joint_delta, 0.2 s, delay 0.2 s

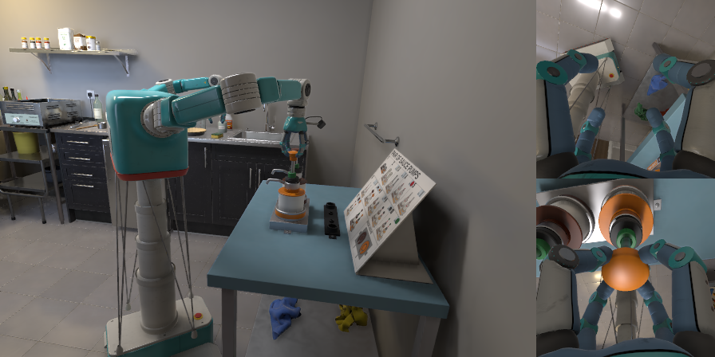R joints 87 89 -76 102 -74 91 32, 427 -425 269, 0 0 -100, -100 1 0, 36, tips 0 -25 122, 24 0 122, 0 24 122, -24 0 122. L joints 78 82 -60 102 -77 99 68, 436 386 282, 0 0 -100, 88 48 0, 70, tips 0 42 123, 41 0 123, 0 -41 123, -42 0 123. Torso joints 510. Base. Camera -171 -1313 500, 47 83 -29, 88 -48 4

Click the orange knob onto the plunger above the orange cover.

R482496493506489481502485t500537473i453500457m500452456r546500459 L500499500500500500500500t500500500i500500500m500500500r500500500 B500500500
